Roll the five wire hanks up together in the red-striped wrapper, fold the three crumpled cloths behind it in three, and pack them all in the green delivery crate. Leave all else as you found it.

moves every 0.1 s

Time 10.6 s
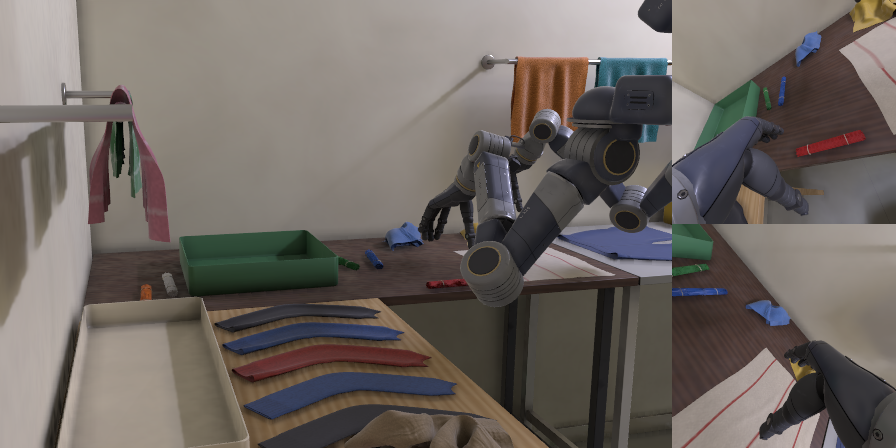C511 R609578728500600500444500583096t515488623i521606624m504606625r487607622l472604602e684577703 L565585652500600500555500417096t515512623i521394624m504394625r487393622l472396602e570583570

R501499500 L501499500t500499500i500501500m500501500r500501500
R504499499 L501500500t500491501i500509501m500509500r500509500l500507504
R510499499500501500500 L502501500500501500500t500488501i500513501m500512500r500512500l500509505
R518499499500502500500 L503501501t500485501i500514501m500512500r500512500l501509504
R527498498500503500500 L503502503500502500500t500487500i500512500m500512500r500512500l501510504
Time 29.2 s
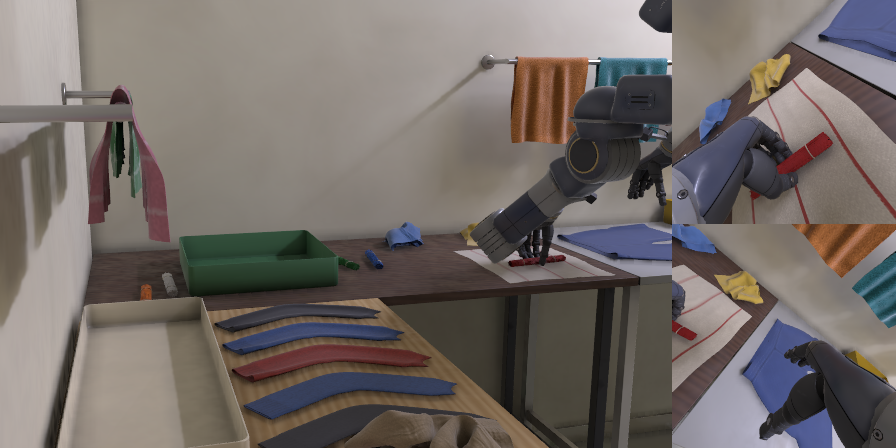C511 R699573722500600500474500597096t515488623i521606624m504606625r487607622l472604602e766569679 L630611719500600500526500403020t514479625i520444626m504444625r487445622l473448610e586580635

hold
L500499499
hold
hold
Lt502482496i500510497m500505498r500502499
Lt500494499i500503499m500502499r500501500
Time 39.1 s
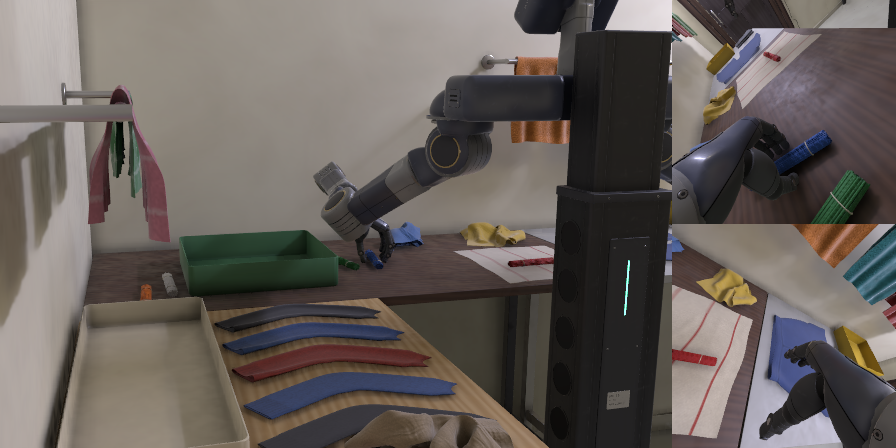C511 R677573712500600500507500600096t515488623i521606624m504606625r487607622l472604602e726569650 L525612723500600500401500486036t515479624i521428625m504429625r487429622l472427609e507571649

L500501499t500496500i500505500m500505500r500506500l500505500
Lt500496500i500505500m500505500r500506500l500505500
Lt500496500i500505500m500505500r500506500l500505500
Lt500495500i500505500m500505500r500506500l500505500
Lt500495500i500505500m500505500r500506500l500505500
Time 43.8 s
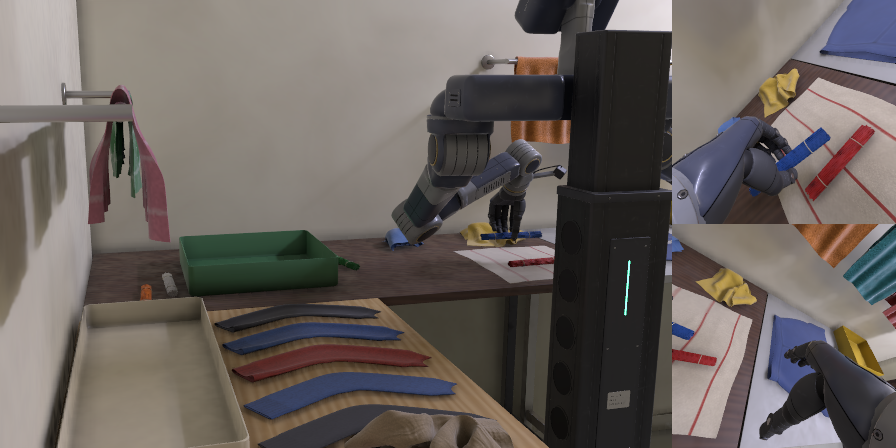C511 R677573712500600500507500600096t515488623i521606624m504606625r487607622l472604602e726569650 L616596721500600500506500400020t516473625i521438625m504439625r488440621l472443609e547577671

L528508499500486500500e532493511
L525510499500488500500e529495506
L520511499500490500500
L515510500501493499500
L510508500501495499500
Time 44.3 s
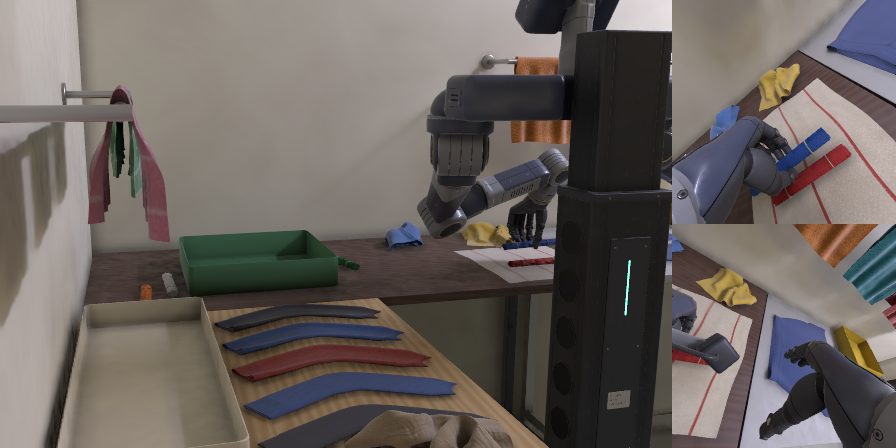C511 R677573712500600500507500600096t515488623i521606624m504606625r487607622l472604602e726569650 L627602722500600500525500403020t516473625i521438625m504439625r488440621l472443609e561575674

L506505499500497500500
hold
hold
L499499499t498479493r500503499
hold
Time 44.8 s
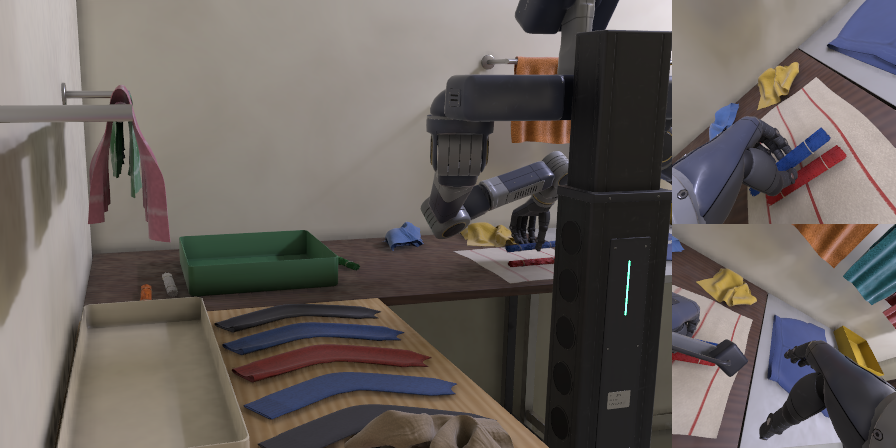C511 R677573712500600500507500600096t515488623i521606624m504606625r487607622l472604602e726569650 L628603722500600500527500404020t516473625i521438625m504439625r487441621l472443609e564575674

hold
L499500499499500499500
L499500500497500499500
L499501501495500499500
L499502501493501498500
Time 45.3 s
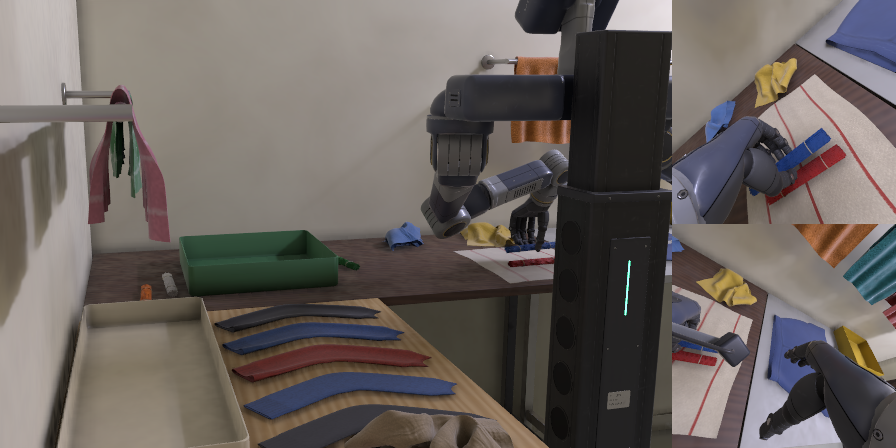C511 R677573712500600500507500600096t515488623i521606624m504606625r487607622l472604602e726569650 L628603722501600494527494404020t515473624i521438625m504439625r487441621l472443609e564575674

L499503502491501497500
L499504503489501497500
L500504502488502497500
L499505502489502497500t500478494r501504499
L499505502490501498500
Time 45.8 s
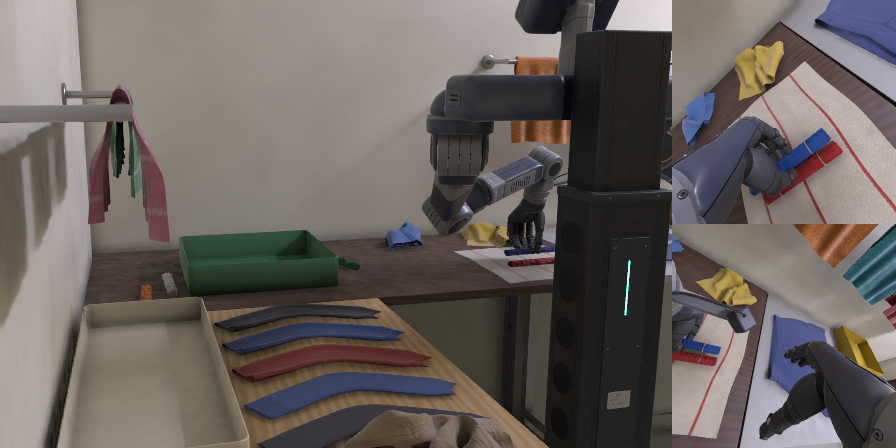C511 R677573712500600500507500600096t515488623i521606624m504606625r487607622l472604602e726569650 L628606723507596474523473407020t515474625i521438625m504439625r488441622l472443609e565573675

L499505501492501498500
L500504500495501498500
L499505500497500499500
hold
L499502499
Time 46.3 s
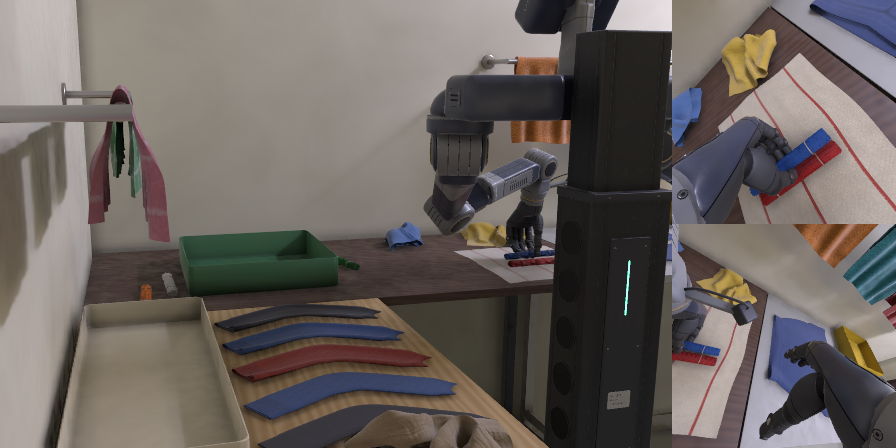C511 R677573712500600500507500600096t515488623i521606624m504606625r487607622l472604602e726569650 L628608723508594467522466409020t515474625i521438625m504439625r488441622l472443609e566573675

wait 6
L499499499
hold
hold
L499499499t500489498i499506499m500504499r500502499
Lt501500500i500501500m500501500r500501500
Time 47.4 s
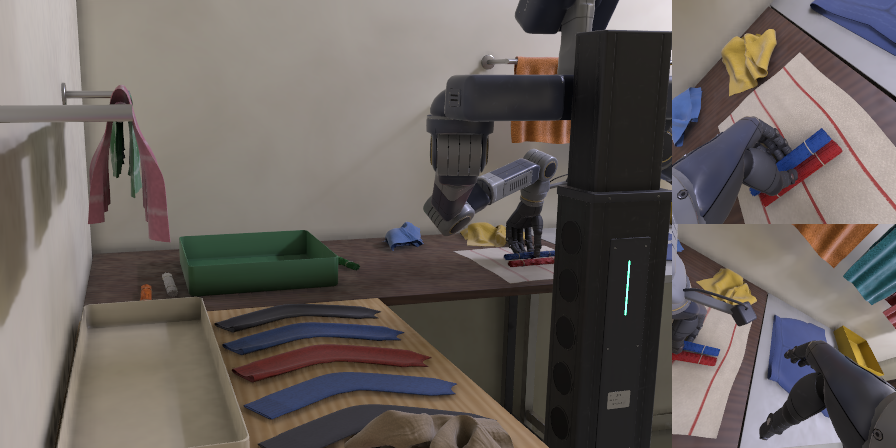C511 R677573712500600500507500600096t515488623i521606624m504606625r487607622l472604602e726569650 L628609723508594467522466409021t515474625i521438626m504439626r488441622l472443609e566573675

Lt500501500i500498500m500498500r500498500l500498500
Lt500502500i500497500m500497500r500496500l500497500
Lt499503500i500496500m500496500r500495500l500495500
Lt499505500i500493500m500492500r500490500l501491500
Lt500502500r500491500l500489500
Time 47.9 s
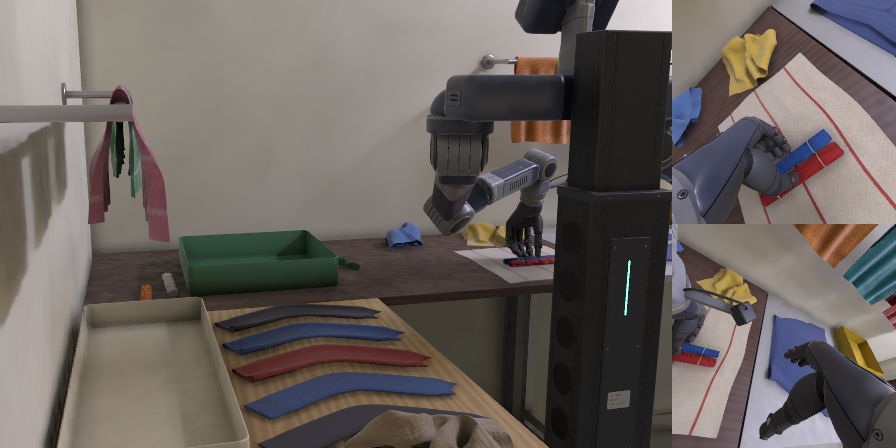C511 R677573712500600500507500600096t515488623i521606624m504606625r487607622l472604602e726569650 L628609723508594467522466409033t515479625i521431626m504432626r488432622l473435609e566573675

Lt500500499l500490500
Ll500493500
hold
Lt500499500
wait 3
L499496499501500500500t500505500i500495500m500495500r500495500l500495500
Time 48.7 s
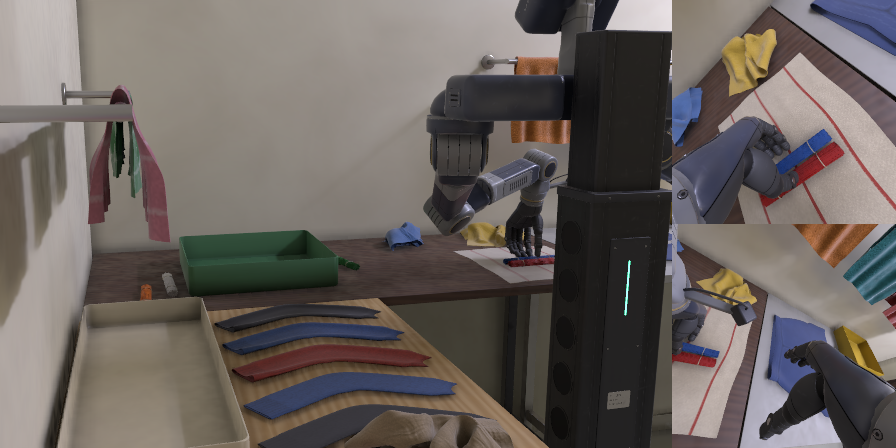C511 R677573712500600500507500600096t515488623i521606624m504606625r487607622l472604602e726569650 L628609723508594467522466409034t515478624i521429626m504429626r488428622l473426609e566573675

L498492499502501500500
L497486499503501501500
L496481499504502501500
L489480498505505500500e488495504
L481481498505507500500
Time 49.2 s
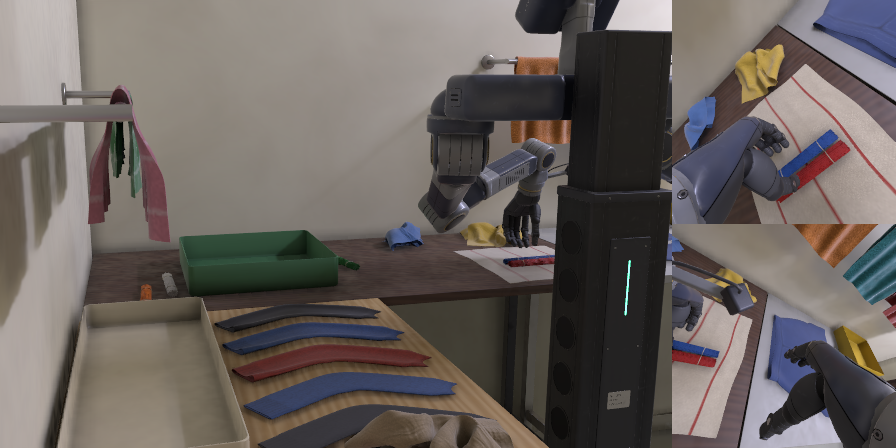C511 R677573712500600500507500600096t515488623i521606624m504606625r487607622l472604602e726569650 L626601723506596473519472406043t515482624i521424626m504424626r488423622l472421609e563572676

L470484498505510500500
L461489497504513499500
L454493497504516499500
L451494497504517498500
L450495497504517498500e456511479
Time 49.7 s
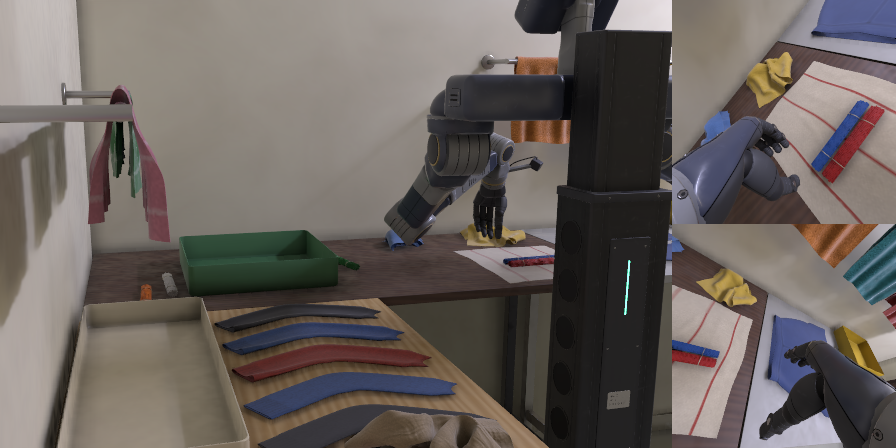C511 R677573712500600500507500600096t515488623i521606624m504606625r487607622l472604602e726569650 L604596723502598480493480402043t515482624i521424626m504424626r488423622l472421609e543577670

L449495497504517499500
L449495497504518499500
L449495497504518499500
L449496497504517499500
L449495497504517499500
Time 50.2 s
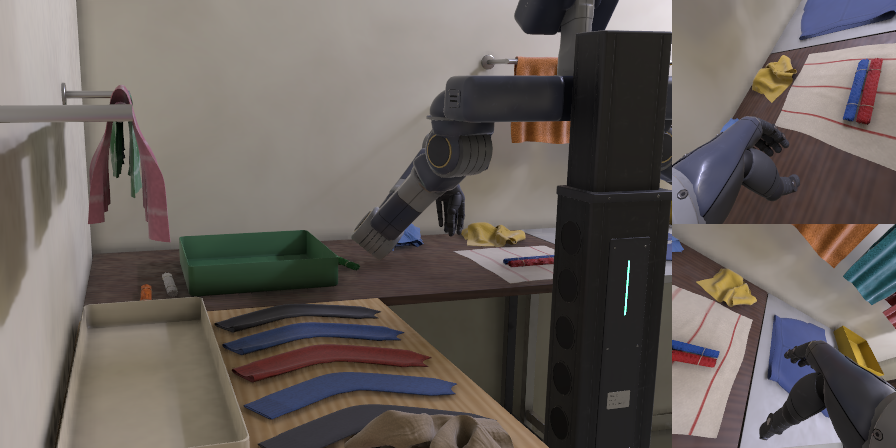C511 R677573712500600500507500600096t515488623i521606624m504606625r487607622l472604602e726569650 L577593722499599488462489408043t515482624i521424626m504424626r488423622l472421609e524582655

L449495497503518498500e476500475
L449496497504518498500
L449496497504518499500
L449496497504517499500
L450497498503516499500
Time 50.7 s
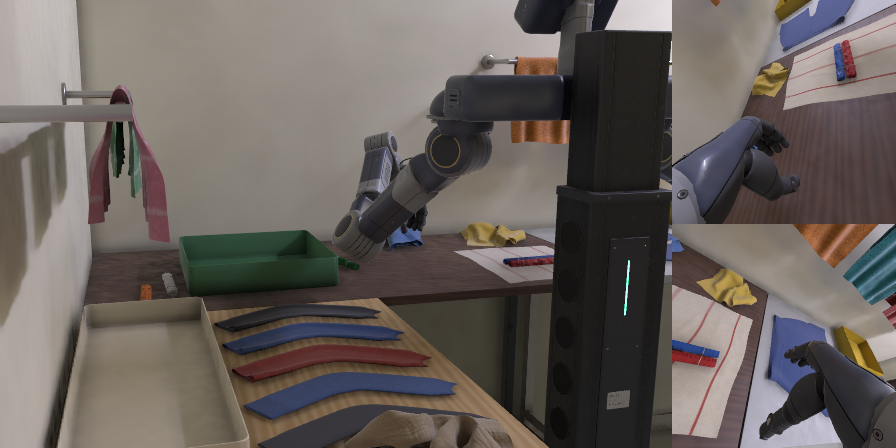C511 R677573712500600500507500600096t515488623i521606624m504606625r487607622l472604602e726569650 L546591720500600497432498427043t515482624i521424626m504424626r488423622l472421609e513582643

L451499497503516499500
L452502498502515500500
L453505498501513500500
L455506498501511500500
L457508499500510500500e487484501
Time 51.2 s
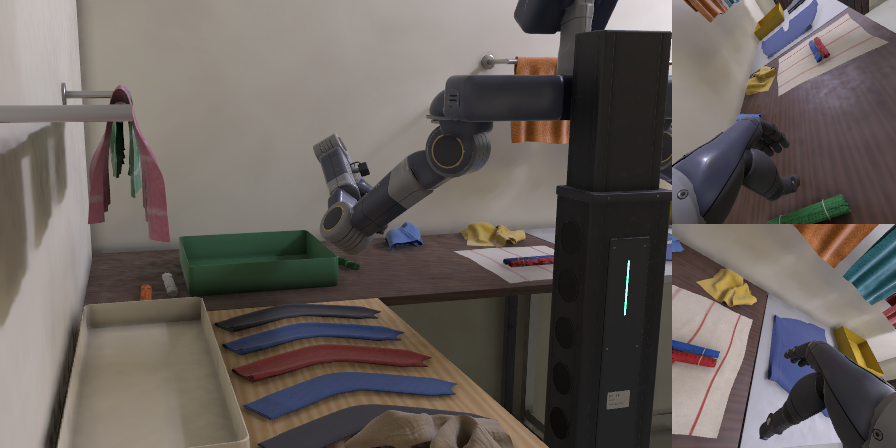C511 R677573712500600500507500600096t515488623i521606624m504606625r487607622l472604602e726569650 L521593720501600500416501446043t515482624i521424626m504424626r488423622l472421609e507577641

L460509499500509501500
L463511499500508501500
L472513499500507500500
L481515499500505500500
L491516499
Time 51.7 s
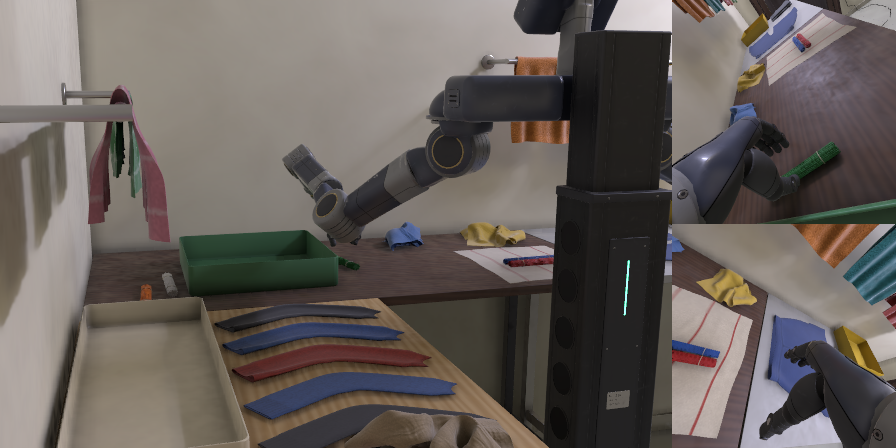C511 R677573712500600500507500600096t515488623i521606624m504606625r487607622l472604602e726569650 L505600720501600500410501456043t515482624i521424626m504424626r488423622l472421609e503570643

L497515499
L500511499
L500507499
L500503499
hold
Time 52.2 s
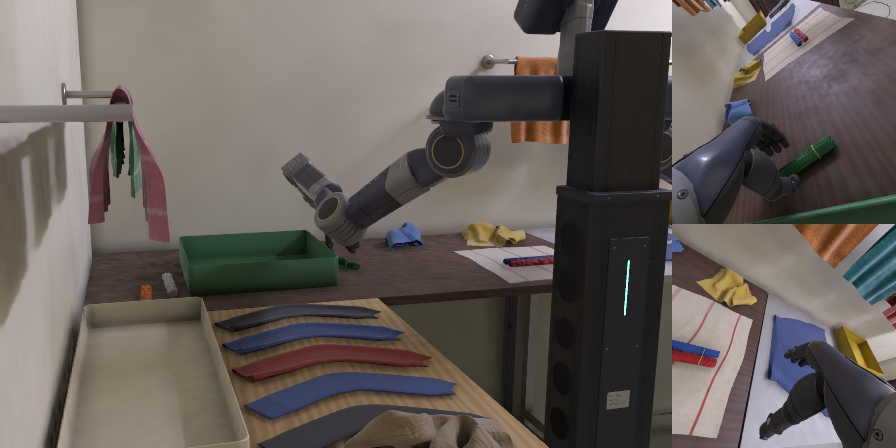C511 R677573712500600500507500600096t515488623i521606624m504606625r487607622l472604602e726569650 L504605720500600500410500456043t515482624i521424626m504424626r488423622l472421609e504572642

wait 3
L501500500
hold
L501499499
L501499499
hold
hold
L500501499
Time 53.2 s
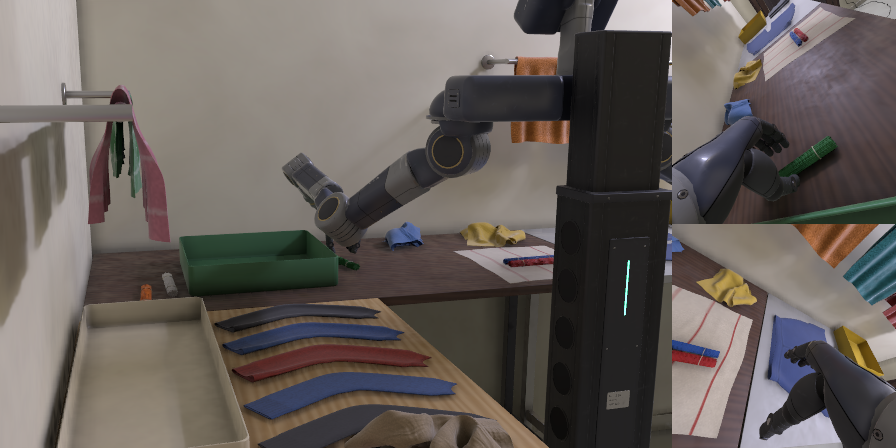C511 R677573712500600500507500600096t515488623i521606624m504606625r487607622l472604602e726569650 L505605720500600500410500456043t515482624i521424626m504424626r488423622l472421609e504572642

L500504499
L500508499
L500510499
L500511499
L500511499
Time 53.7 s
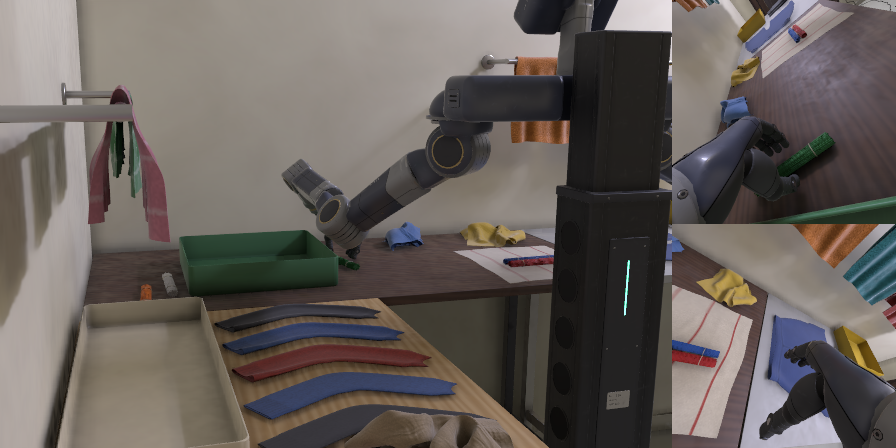C511 R677573712500600500507500600096t515488623i521606624m504606625r487607622l472604602e726569650 L505609720500600500410500456043t515482624i521424626m504424626r488423622l472421609e505574642

L500508499
L500505499
hold
Lm500499500
Li500499500
hold
Lt500495500i500505500m500504500r500504500l500504500
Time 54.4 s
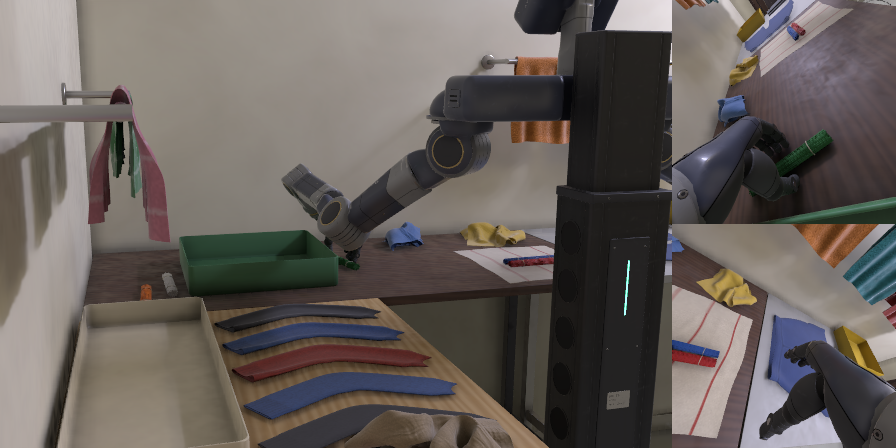C511 R677573712500600500507500600096t515488623i521606624m504606625r487607622l472604602e726569650 L505612720501600500410501456043t515483624i521424626m504424625r488423622l472421609e505574642

Lm500505500r500505500l500505500
Lt500495500i500506500m500505500r500505500l500505500
Lt500496500i500507500m500505500r500505500l500505500
Lt500496500i500507500m500505500r500505500l500505500
Lt500496500i500508499m500505500r500505500l500505500
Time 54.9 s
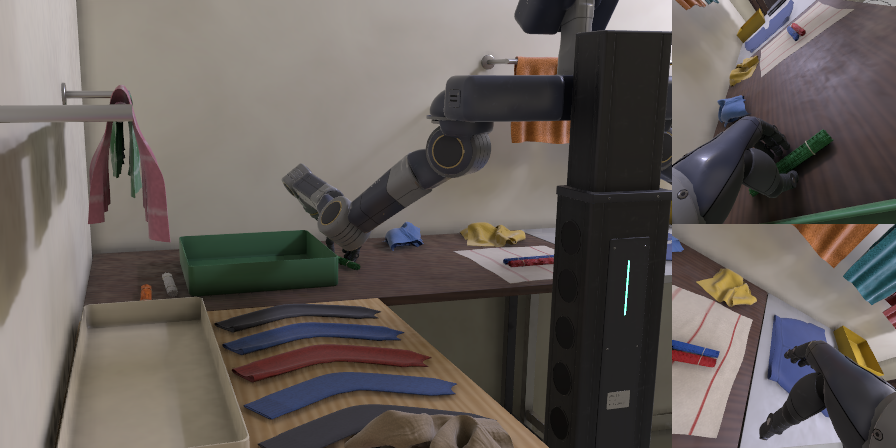C511 R677573712500600500507500600096t515488623i521606624m504606625r487607622l472604602e726569650 L505612720501600500410501456033t515477625i521428626m504431625r488430622l472428609e505574642

Lt500495500i500509499m500505500r500505500l500505500
Lt500495500i500508499m500505500r500505500l500505500
Lt499495500i500501500m500505500r500505500l500505500
Lt500498500i499501500m500501500r500506500l500506500
Lt500491498i499505499m500502499
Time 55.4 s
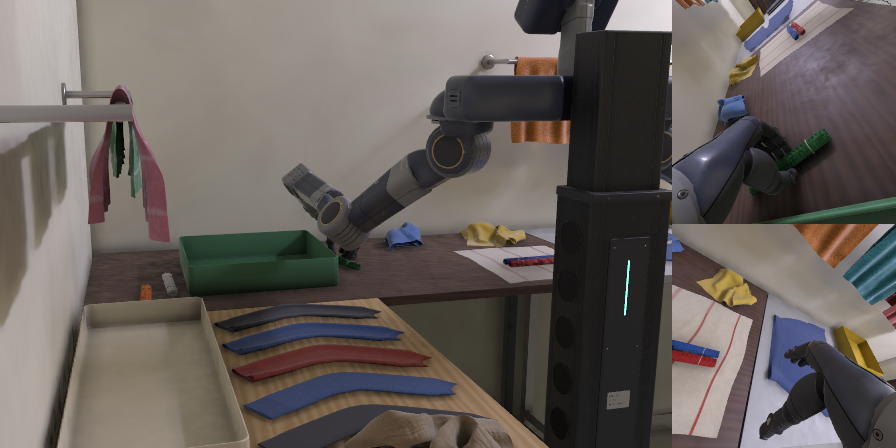C511 R677573712500600500507500600096t515488623i521606624m504606625r487607622l472604602e726569650 L505612720500600500410500456023t515474625i521435626m504437626r488439622l472437609e505574642

Lt501483495i499510497m500503498r500502499
Lt501478493i500511496m500505498r500503499
hold
Lt501479493i500513496m501506498l500501500
hold
hold
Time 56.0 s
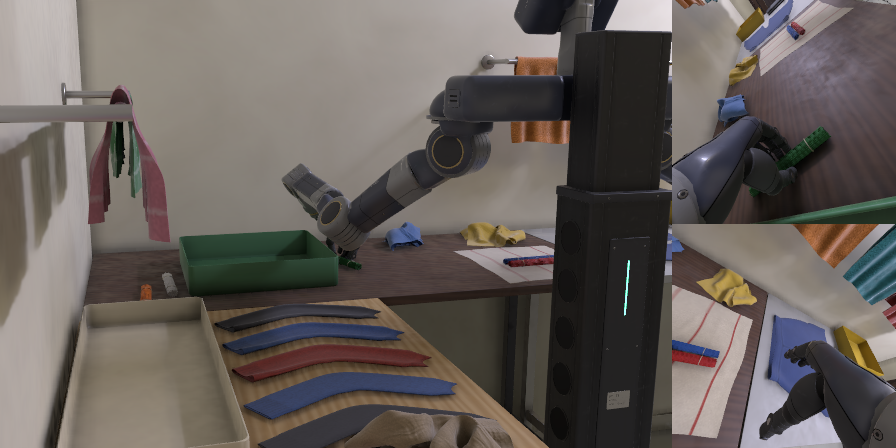C511 R677573712500600500507500600096t515488623i521606624m504606625r487607622l472604602e726569650 L504612720500600500410500456020t516472624i521436625m504437625r487440622l472441609e505574642

L500500498
L500498498
L501495499
L502490499
L504486499
L508484498500498500500
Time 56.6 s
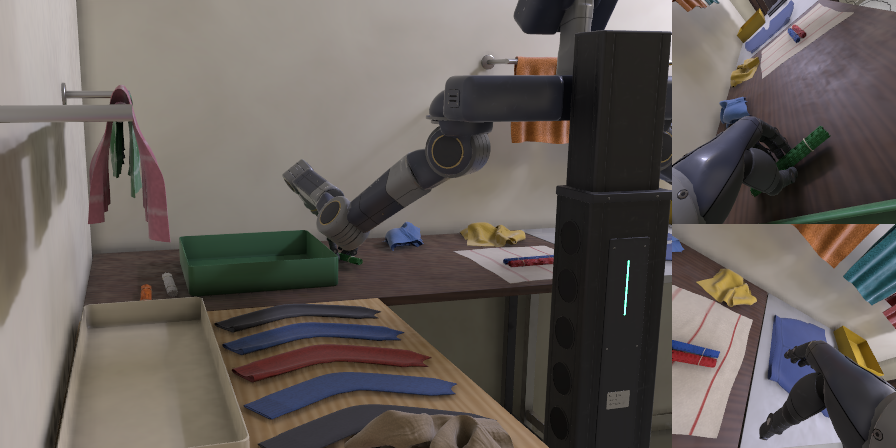C511 R677573712500600500507500600096t515488623i521606624m504606625r487607622l472604602e726569650 L505608720500600500410500456020t516472624i522436625m505437625r487440622l472441609e505574642

L513483497500496500500t500479494m500506498r501504498e498501495
L518482497500495500500
L522481496500494500500
L526480495501493500500i499512497r500502499
L528481495501491500500
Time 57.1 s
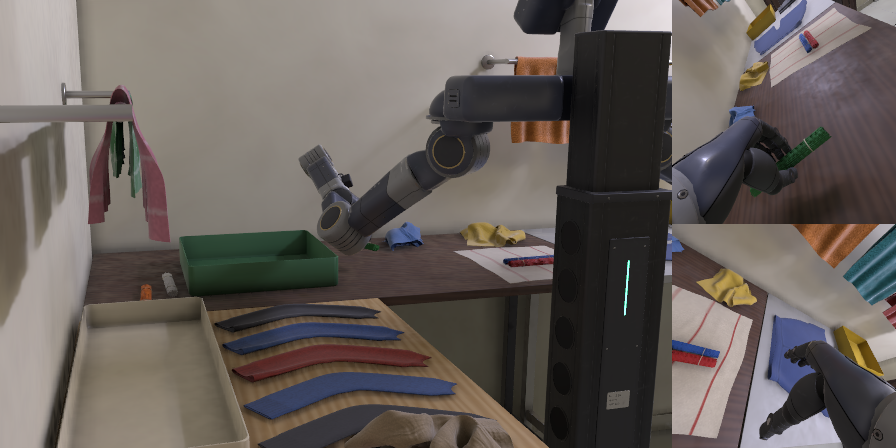C511 R677573712500600500507500600096t515488623i521606624m504606625r487607622l472604602e726569650 L516599718500600500415500448020t516472625i521437625m504438625r488440621l472441609e506577639

L530483495500490500500
L535487495501490499500
L540492495502488499500
L544496495502486499500e514517492
L548498495503485498500e516517493
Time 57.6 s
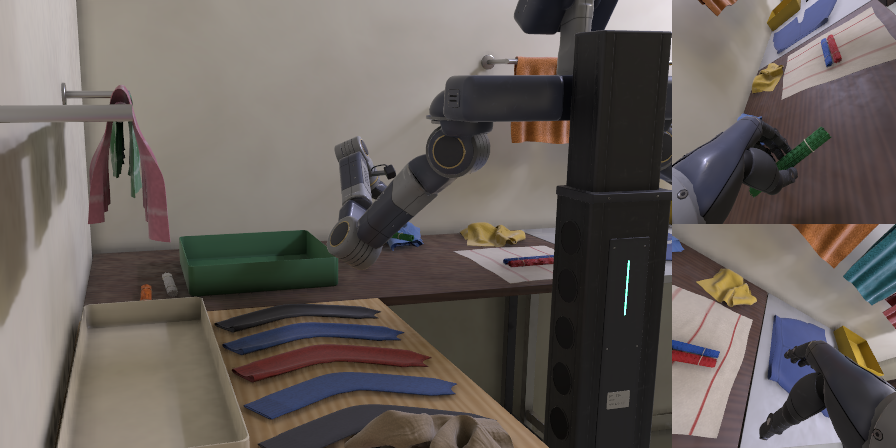C511 R677573712500600500507500600096t515488623i521606624m504606625r487607622l472604602e726569650 L536593716501600502428502430020t516472625i521437626m504438625r488440621l472441609e511584635

L550500495503485498500
L550500495503485498500
L550500495503484498500
L550500495503484499500
L550501495503484499500t499478493
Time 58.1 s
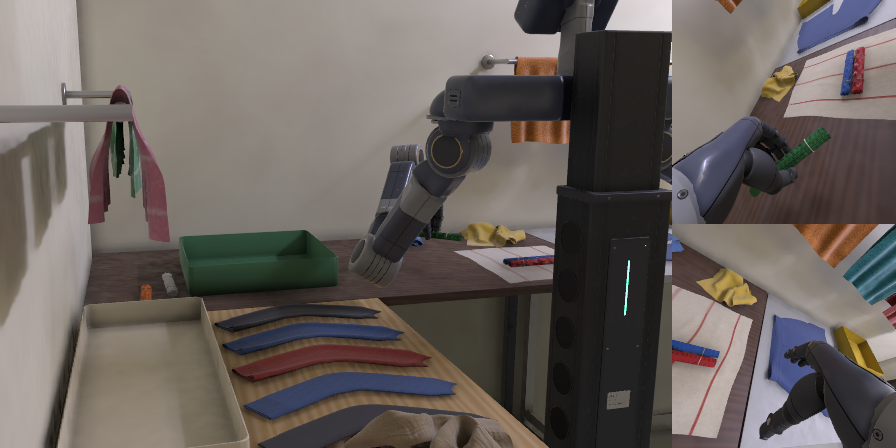C511 R677573712500600500507500600096t515488623i521606624m504606625r487607622l472604602e726569650 L561593714502600508449508414020t516472625i521437626m504438625r488440621l472441609e523593635

L550501495504484498500
L550501495504485498500
L549500495503485498500e519501520
L549500495503484499500e520497526
L549500495503484499500e526495530
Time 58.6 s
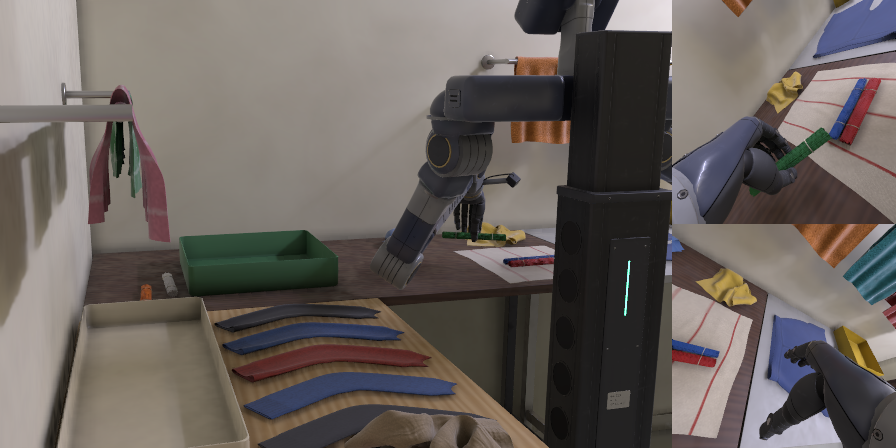C511 R677573712500600500507500600096t515488623i521606624m504606625r487607622l472604602e726569650 L588594712501599514475514404020t515472625i521437626m504438625r488440621l472441609e535595644

L550501495503484498500e531493532
L550501495504484498500e535490531
L547502495505485499500e538489528
L544503495505486499500
L539506496506488499500
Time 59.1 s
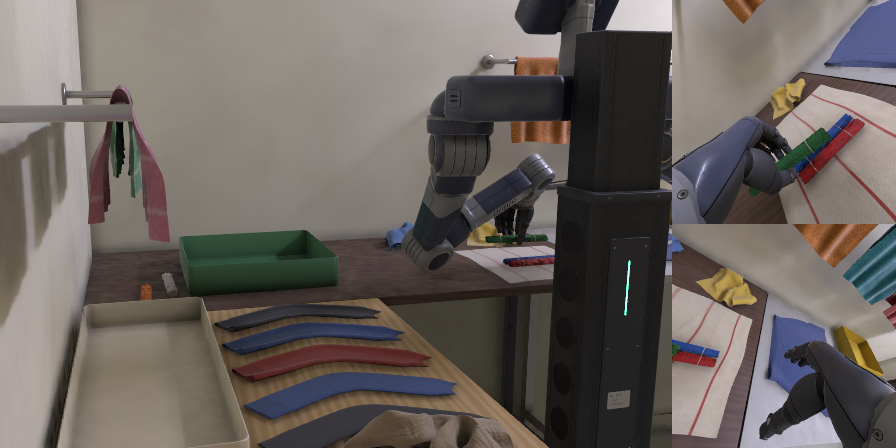C511 R677573712500600500507500600096t515488623i521606624m504606625r487607622l472604602e726569650 L617596711497598521507522403020t515472625i521437626m504438625r488439621l472441609e554591659

L534509497507489499500
L526510498507491500500
L519510498507494501500
L512508499505496501500
L507505499503497500500
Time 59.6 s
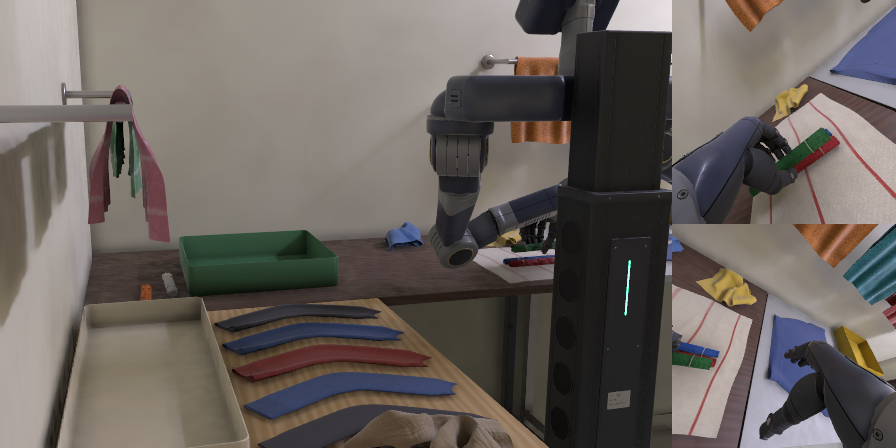C511 R677573712500600500507500600096t515488623i521606624m504606625r487607622l472604602e726569650 L631601711492594532521533408020t515472625i521437626m504438625r488439621l472441609e567589661

L503501499
L501500499501500500500
L499499499
hold
hold
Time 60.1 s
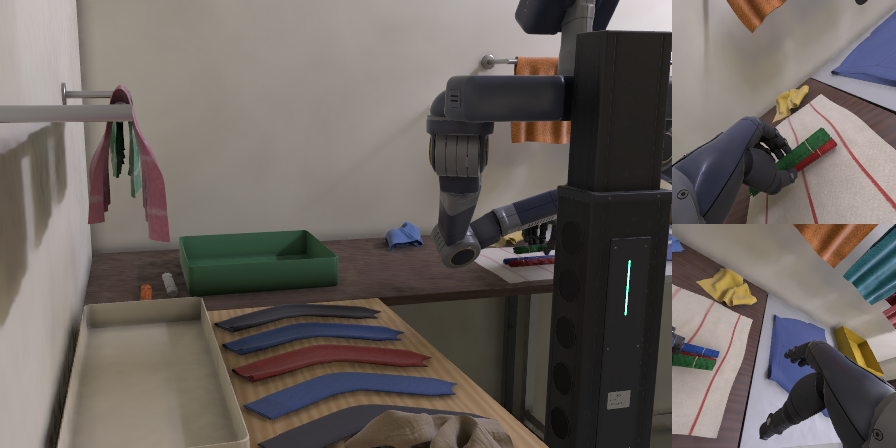C511 R677573712500600500507500600096t515488623i521606624m504606625r487607622l472604602e726569650 L632601711492594534522535409020t515472625i521437626m504438625r488439621l472441609e568589661

L499501499
L500502499
L500504499
L500505499
L499507499
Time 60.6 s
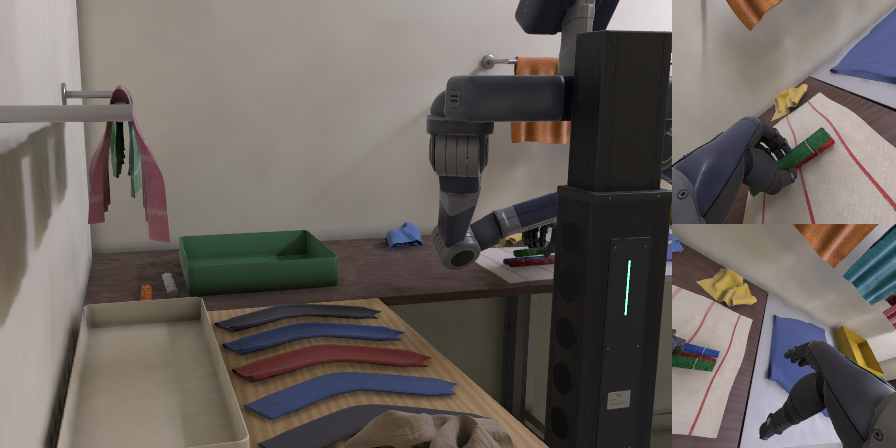C511 R677573712500600500507500600096t515488623i521606624m504606625r487607622l472604602e726569650 L632603711492594534522534409020t515472625i521437626m504438625r488439621l472441609e568589661

L499508499
L499508499m500505498r500501500
L500506500
L500504500
L500502499r500503499
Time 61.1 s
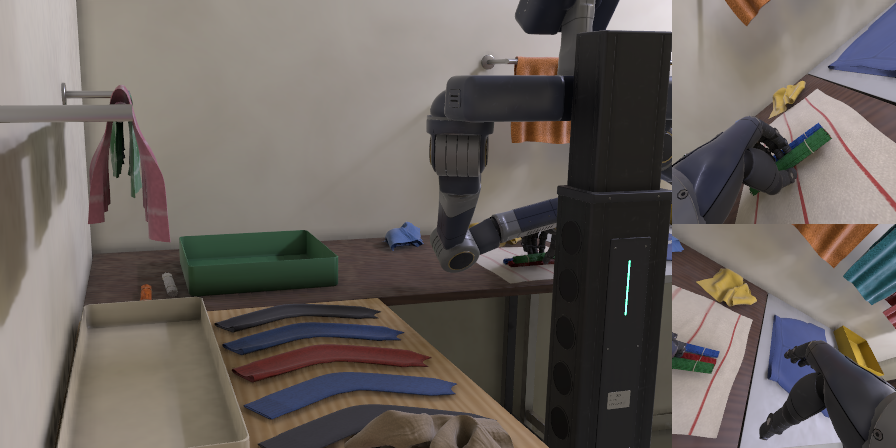C511 R677573712500600500507500600096t515488623i521606624m504606625r487607622l472604602e726569650 L632607711492594533522534409020t515472625i521437626m504437625r487439622l472441609e567591659

hold
L499500499
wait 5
L499499498
hold
hold
hold
Lt500489497i500506498m500503499r500501500
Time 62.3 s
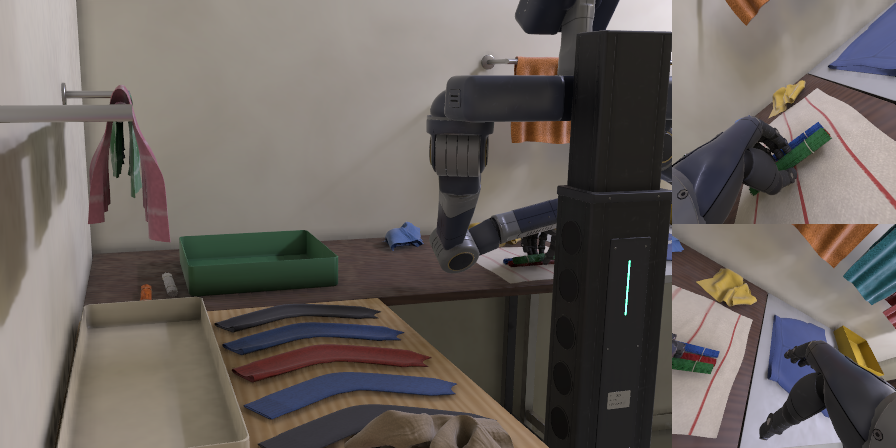C511 R677573712500600500507500600096t515488623i521606624m504606625r487607622l472604602e726569650 L632608711492594534522534409020t515472625i521437626m504437625r487439622l472441609e567591659

Lt499500500i500501500m500501500r500501500
Lt500501500i500498500m500498500r500498500l500498500
Lt500502500i500497500m500497500r500497500l500497500
Lt500502500i500496500m500496500r500495500l500495500
Lt500505500i500493500m500493500r500491500l500489500
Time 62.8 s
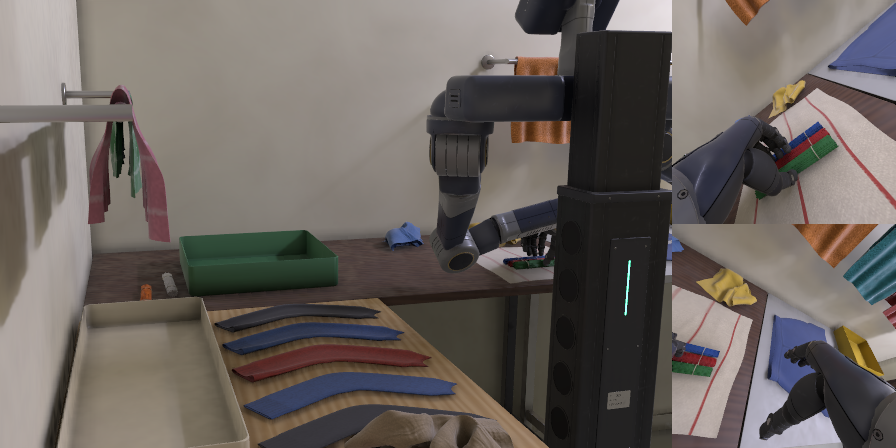C511 R677573712500600500507500600096t515488623i521606624m504606625r487607622l472604602e726569650 L632608711492594534522534409026t515475625i521434626m504434626r487436622l472438609e567591659

Lt500503500
Ll500492500
hold
hold
Li500501500
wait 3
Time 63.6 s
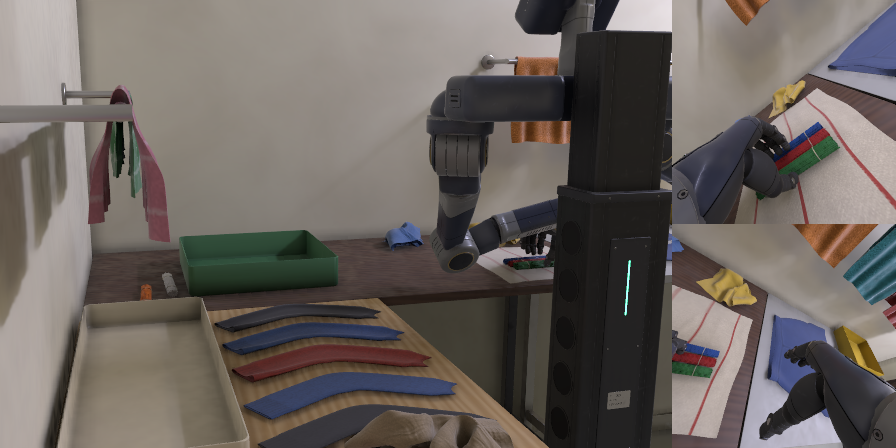C511 R677573712500600500507500600096t515488623i521606624m504606625r487607622l472604602e726569650 L632608711492594534522534409035t515478625i521429626m504429626r487428622l472426609e567591659

L499496499t500503500i500496500m500496500r500496500l501496500e500496504
L498492499499500500500
L497487498498499500500
L495483497498498499500l500499500
L488479495498497499500
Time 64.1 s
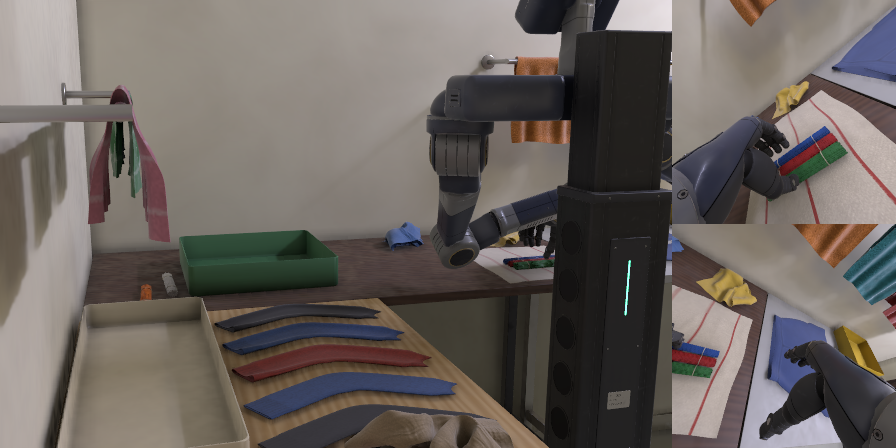C511 R677573712500600500507500600096t515488623i521606624m504606625r487607622l472604602e726569650 L631603710492595531524532408041t514481625i521425626m504425626r487424622l473423609e567589661

L478479493497495499500
L467482491496493498500
L459485490496492498500
L454487489496492498500e493522471
L452489488496491498500e505531454
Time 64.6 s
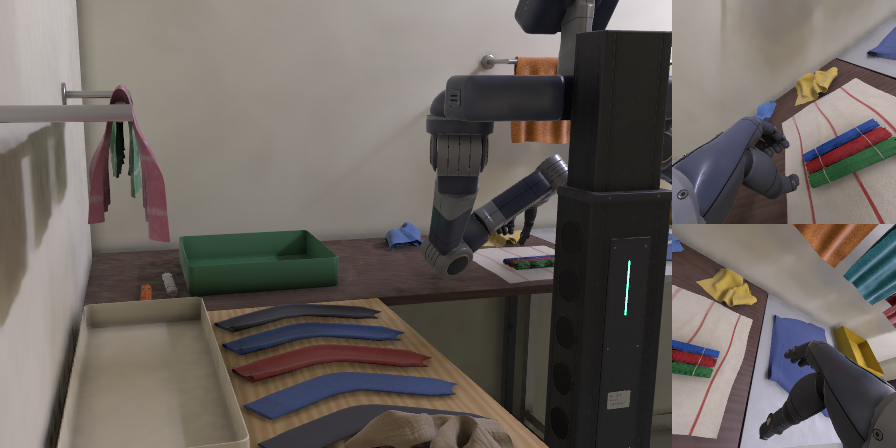C511 R677573712500600500507500600096t515488623i521606624m504606625r487607622l472604602e726569650 L613593706493597524535525410041t514481625i521425626m504425626r487424622l473423609e562593656

L449490487496491499500e511527452
L448489487496491499500e513518459
L448490488495490499500e514512467
L448490488495490499500e516507474
L448489488496490499500e517504481
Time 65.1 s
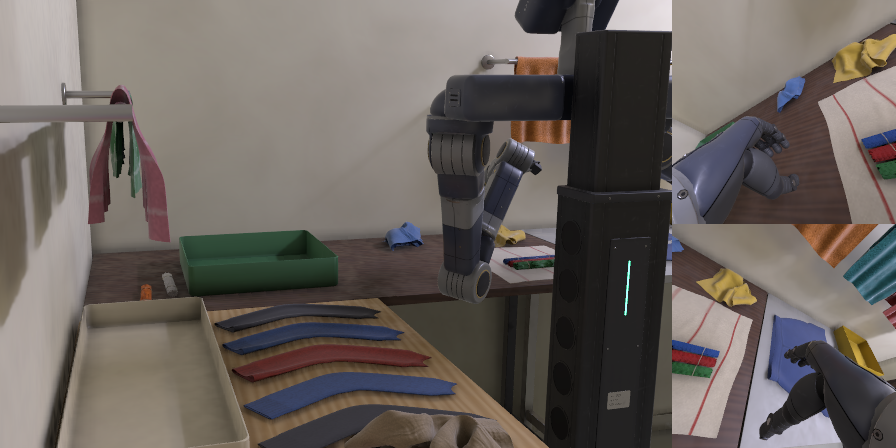C511 R677573712500600500507500600096t515488623i521606624m504606625r487607622l472604602e726569650 L582587698493599513553515417041t514481625i521425626m504425626r487424622l473423609e569603635

L448489487496491499500e518501488
L448491486496490499500e517499494
L449492486497490499500e514498500
L449493486498489499500e507497505
L449495486498488499500e502497508
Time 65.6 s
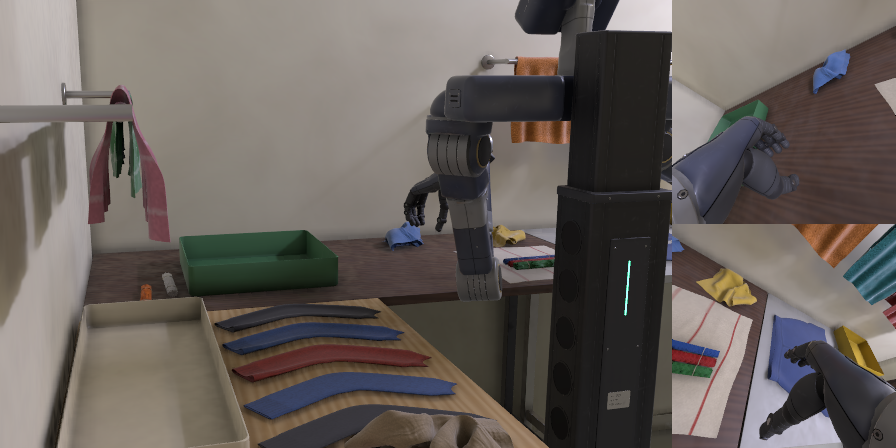C511 R677573712500600500507500600096t515488623i521606624m504606625r487607622l472604602e726569650 L554583691495600507569508428041t514481625i521425626m504425626r487424622l473423609e576603633

L449497486499488499500e503496508
L449498485500488499500e509495510
L449498485500487500500e514491515
L449498485499487500500e516486522
L449498485499488500500e514482528
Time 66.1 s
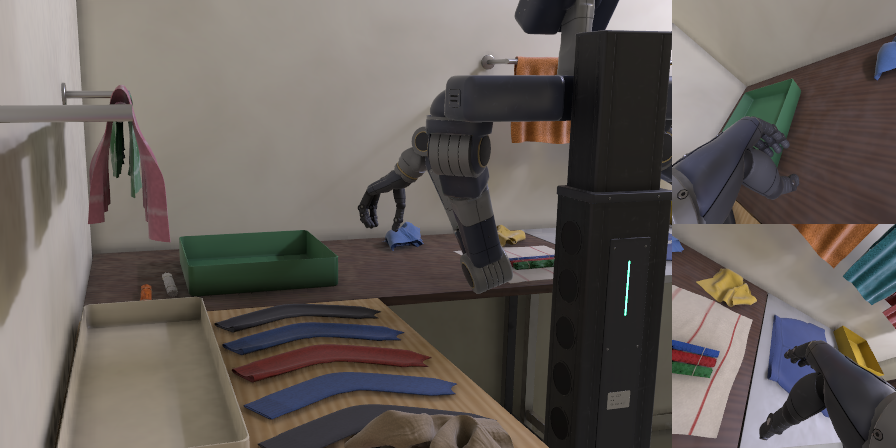C511 R677573712500600500507500600096t515488623i521606624m504606625r487607622l472604602e726569650 L529582684496600504582506444041t514481625i521425626m504425626r487424622l473423609e581598641

L449499485500488500500e503482531
L448499485500487499500
L448499485500487499500
L448499486499487500500
L448499486499488500500
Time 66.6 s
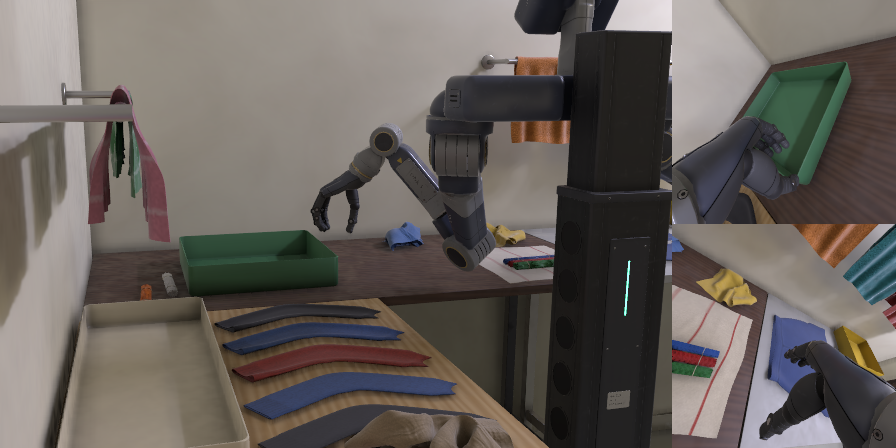C511 R677573712500600500507500600096t515488623i521606624m504606625r487607622l472604602e726569650 L499581675497600502594503467041t515481625i521425626m504425626r487424622l473423609e575590658

L449498485500488500500
L449498485500487500500
L448499486500487500500e467482520
L448499486500487499500
L449498486500488499500
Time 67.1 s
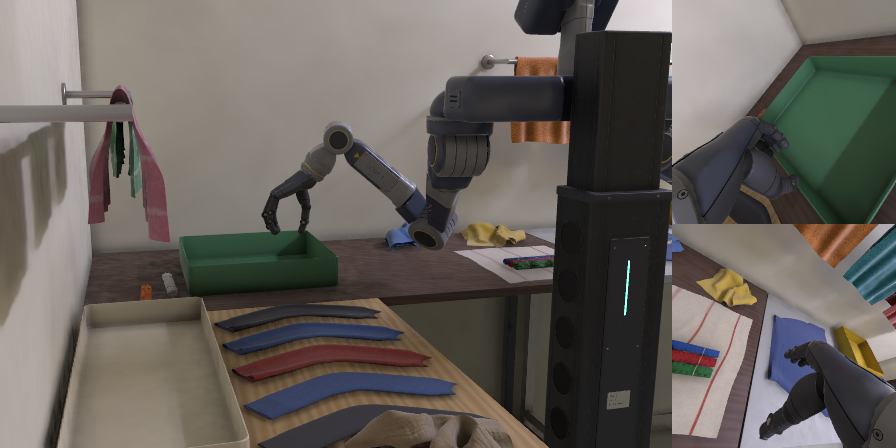C511 R677573712500600500507500600096t515488623i521606624m504606625r487607622l472604602e726569650 L471581667500600501599500490041t514481625i521425626m504425626r487424622l473423609e556580670

L449498486499488500500
L454498487499489501500
L461498490500490501500e470491498
L471499493500493500500
L482499495500495500500
